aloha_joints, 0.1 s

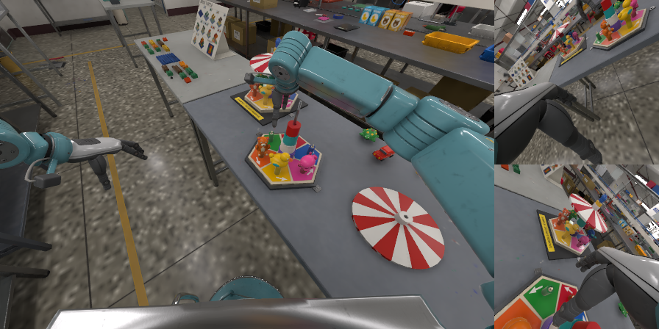R joints 91 20 -72 82 44 -95 74, 637 -122 152, -4 1 -100, 94 -35 -4, 95, tips 15 -8 124, 21 102 125, 4 102 126. L joints 33 84 -26 124 78 -53 8, 453 330 108, 0 0 -100, -87 50 0, 96, tips 15 12 123, 21 -106 124, 4 -106 125. Torso joints 240. Base. Camera 171 -3 486, 61 -2 -79, -3 -100 0
[0.581, 1.459, -0.459, 2.161, 1.367, -0.931, 0.144, 1.00, 0.015, 0.012, 0.123, 0.021, -0.106, 0.124, 0.004, -0.106, 0.125, 1.586, 0.353, -1.260, 1.423, 0.776, -1.651, 1.288, 0.98, 0.015, -0.008, 0.124, 0.021, 0.102, 0.125, 0.004, 0.102, 0.126, 0.240, 0.000, 0.000, 0.000]

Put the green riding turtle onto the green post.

[0.582, 1.458, -0.459, 2.162, 1.366, -0.933, 0.145, 1.00, 0.015, 0.012, 0.123, 0.021, -0.106, 0.124, 0.004, -0.106, 0.125, 1.571, 0.396, -1.248, 1.307, 0.762, -1.545, 1.188, 0.98, 0.015, -0.008, 0.124, 0.021, 0.101, 0.125, 0.004, 0.102, 0.125, 0.240, 0.000, 0.000, 0.000]
